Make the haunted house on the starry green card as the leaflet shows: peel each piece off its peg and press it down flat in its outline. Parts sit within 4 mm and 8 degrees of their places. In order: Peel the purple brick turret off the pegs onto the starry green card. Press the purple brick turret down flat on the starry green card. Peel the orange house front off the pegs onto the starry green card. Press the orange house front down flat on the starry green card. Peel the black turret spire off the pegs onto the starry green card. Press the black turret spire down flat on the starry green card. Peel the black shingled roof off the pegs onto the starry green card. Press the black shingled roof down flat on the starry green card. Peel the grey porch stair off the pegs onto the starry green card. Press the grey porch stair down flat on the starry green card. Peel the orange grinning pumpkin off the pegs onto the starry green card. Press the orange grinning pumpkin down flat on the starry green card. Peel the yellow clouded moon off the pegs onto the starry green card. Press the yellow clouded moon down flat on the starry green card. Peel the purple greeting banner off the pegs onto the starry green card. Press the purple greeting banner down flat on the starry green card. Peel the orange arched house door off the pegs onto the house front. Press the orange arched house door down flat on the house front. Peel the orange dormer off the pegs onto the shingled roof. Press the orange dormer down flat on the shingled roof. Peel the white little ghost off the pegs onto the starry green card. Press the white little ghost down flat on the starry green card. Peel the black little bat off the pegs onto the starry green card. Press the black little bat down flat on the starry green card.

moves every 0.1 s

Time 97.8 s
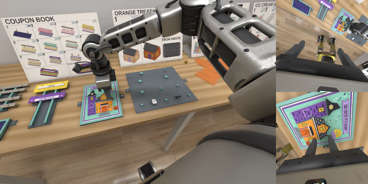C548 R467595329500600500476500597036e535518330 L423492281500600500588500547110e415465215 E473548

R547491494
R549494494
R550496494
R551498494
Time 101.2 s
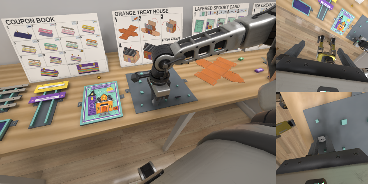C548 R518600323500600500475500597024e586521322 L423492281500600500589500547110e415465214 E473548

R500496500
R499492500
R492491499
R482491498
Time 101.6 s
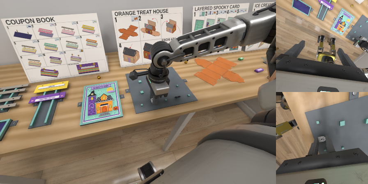C548 R515597323500600500475500597024e585520322 L423492281500600500589500547110e415465214 E473548

R469491498
R460491498e458489516
R453493497e452488515
R451495497
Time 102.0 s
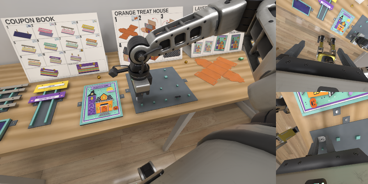C548 R497593322500600500475500597024e568515328 L423492281500600500588500547110e415465215 E473548

R450497497
R449498497
R449499496
R450501496
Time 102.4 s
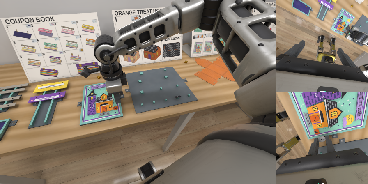C548 R475592320500600500475500597024e546515331 L423492281500600500589500547110e415465215 E473548

R450502497e453504496
R451503497e452503492
R454504497e458508491
R461505498e463509490
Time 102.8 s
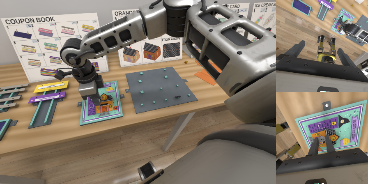C548 R455594319500600500475500597024e525518328 L423492281500600500589500547110e415465215 E473548

R471505499
R481505500
R491503500
hold
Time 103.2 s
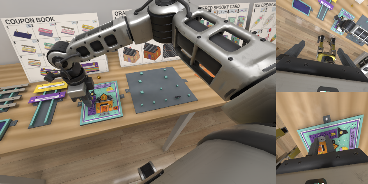C548 R448596318500600500475500597024e517520325 L423492281500600500589500547110e415465215 E473548

hold
hold
hold
R500506500
R500511500
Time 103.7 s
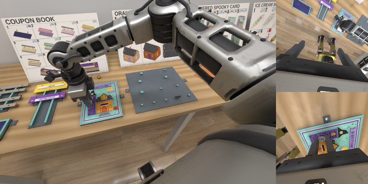C548 R448597318500600500475500597024e517521325 L423492281500600500589500547110e415465215 E473548

R500512500
R500509501
R500505500
R500502500500500500510
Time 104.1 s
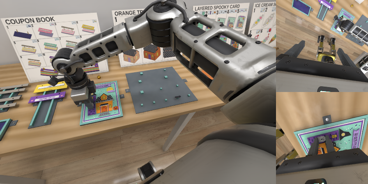C548 R448601318500600500475500597024e516523325 L423492281500600500589500547110e415465215 E473548

R500500500500500500506
R500500500
hold
hold
R500496500
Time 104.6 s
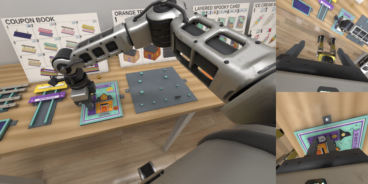C548 R448601318500600500475500597030e516523325 L423492281500600500589500547110e415465215 E473548

R500493500
R500494500
R500497499
hold
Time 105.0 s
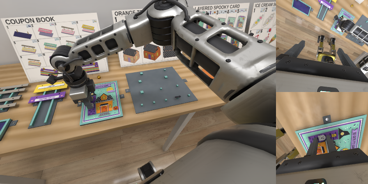C548 R448599318500600500475500597030e516522325 L423492281500600500589500547110e415465215 E473548

hold
R500500500500500500470
hold
hold
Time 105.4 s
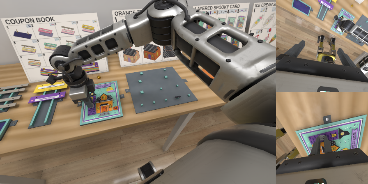C548 R448598318500600500475500597000e516522325 L423492281500600500589500547110e415465215 E473548

hold
hold
R500503500
R500506500
R500507500
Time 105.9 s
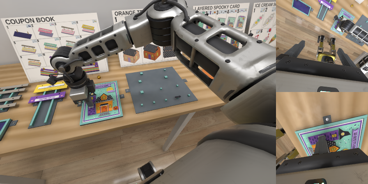C548 R448600318500600500475500597000e516523325 L423492281500600500589500547110e415465215 E473548

R500505500
R500503500
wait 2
R500499500
R502494500
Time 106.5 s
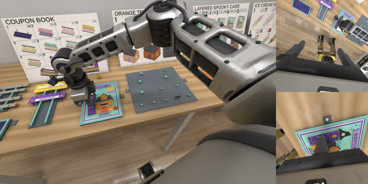C548 R448600318500600500475500597000e516523325 L423492281500600500589500547110e415465215 E473548

R509490501
R520490502500500500523
R533490504
R543491506
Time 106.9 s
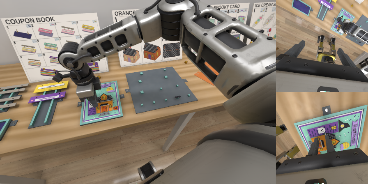C548 R456596319500600500475500597023e525519328 L423492281500600500589500547110e415465215 E473548

R549492506
R552494506
R554495506
R554497506e553493499
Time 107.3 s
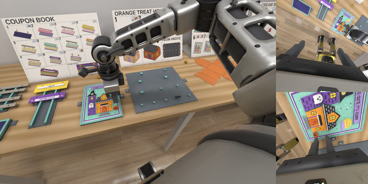C548 R478593322499600500475500597023e547516331 L423492281500600500589500547110e415465215 E473548

R554497506
R554498506
R554499506
R554499506
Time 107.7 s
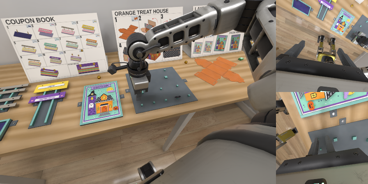C548 R501592325499600500475500597023e571516327 L423492281500600500589500547110e415465214 E473548

R554500506
R554501507
R554502506
R552502506
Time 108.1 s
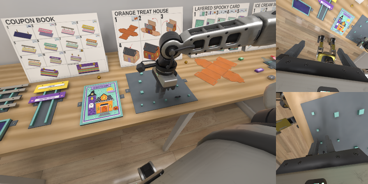C548 R525592328499600500475500597023e595522315 L423492281500600500589500547110e415465214 E473548

R548503505
R543504505
R532504504
R521503503
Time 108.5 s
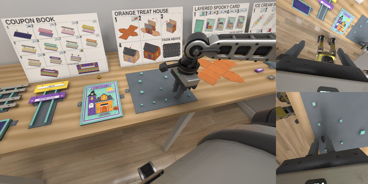C548 R543594330499600500475500597023e609529301 L423492281500600500589500547110e415465215 E473548

R510502502
hold
hold
hold
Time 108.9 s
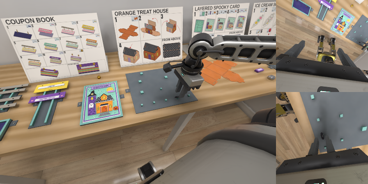C548 R546594330500600500475500597023e610530299 L423492281500600500589500547110e415465214 E473548

hold
hold
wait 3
R500507500
R500514501
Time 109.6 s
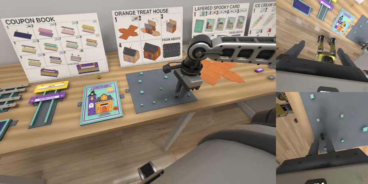C548 R546596330500600500475500597023e610530299 L423492281500600500589500547110e415465215 E473548

R500514500
R500509500
R500505500
hold
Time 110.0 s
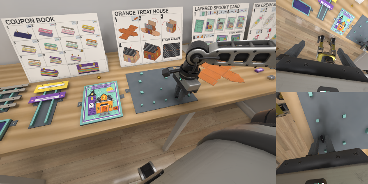C548 R546600330500600500475500597023e609530300 L423492281500600500589500547110e415465215 E473548

hold
R500500500500500500477
hold
hold
hold
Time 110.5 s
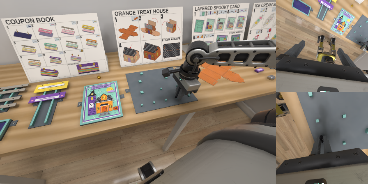C548 R546600330500600500475500597011e609530300 L423492281500600500589500547110e415465215 E473548

R500499500
R500496500
R499493501
R491491502
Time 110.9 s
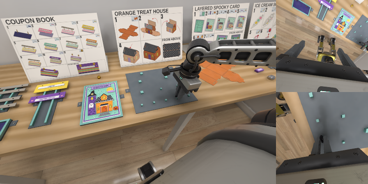C548 R545598330500600500475500597011e609530300 L423492281500600500589500547110e415465215 E473548

R481491503
R469491505
R459492507
R452493508
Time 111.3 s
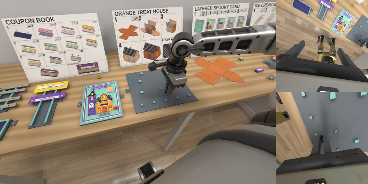C548 R530594333500600500475500597011e600525311 L423492281500600500589500547110e415465214 E473548

R450495509e454483535
R449496509e451485531
R449497509e451489526
R448499508e450493522
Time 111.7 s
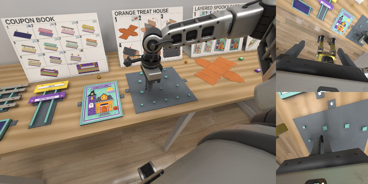C548 R508593336501600500475500597011e579519325 L423492281500600500589500547110e415465215 E473548

R449500509e449497518
R449500509e449499514
R449501509e450500510
R449502509
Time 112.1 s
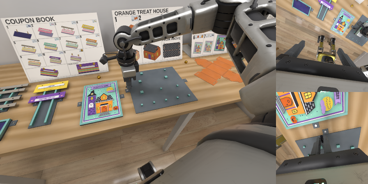C548 R486593340500600500475500597011e557518331 L423492281500600500589500547110e415465215 E473548

R450503509
R454504508
R460505507
R471505505
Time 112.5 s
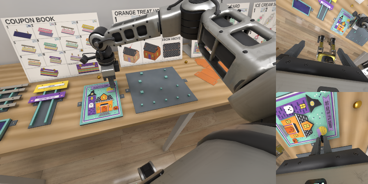C548 R467595343500600499475501597011e537521331 L423492281500600500589500547110e415465215 E473548

R481504504
R491502503
hold
hold
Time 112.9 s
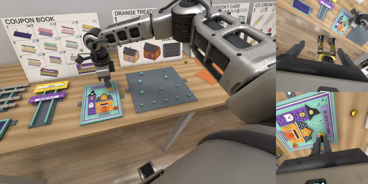C548 R463596344500600500475500597011e532522330 L423492281500600500589500547110e415465215 E473548

hold
hold
R500506500
R500511500500501500500
R500512500
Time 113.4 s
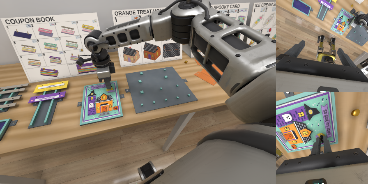C548 R463597344500600500475500597011e531524330 L423492281500600500589500547110e415465215 E473548

R500509500
R500505500
R500502500500500500510
R500501500500500500506
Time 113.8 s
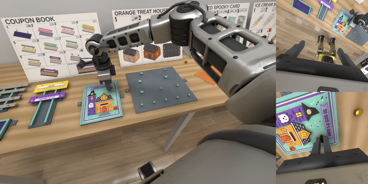C548 R463600344500600500476500597018e531525330 L423492281500600500589500547110e415465215 E473548

hold
hold
R500499500
R500496500
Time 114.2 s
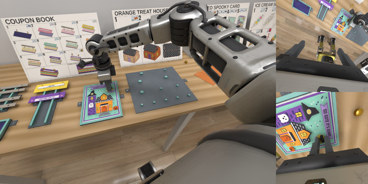C548 R463600344500600500476500597017e531525330 L423492281500600500589500547110e415465215 E473548

R500493500
R500494500
R500497500
R500499500
